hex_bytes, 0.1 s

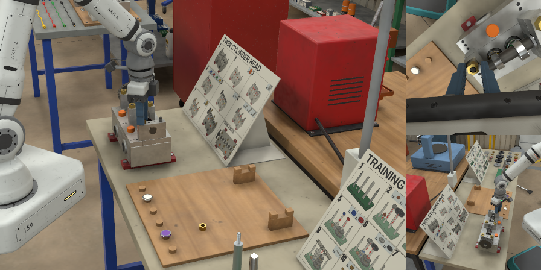R -153 722 1497, 0 100 0, 18 0 98, 23. Base. Camera 871, 1 46 89, 100 -2 0

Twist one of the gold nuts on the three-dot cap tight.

800800800800800800FFA800800800
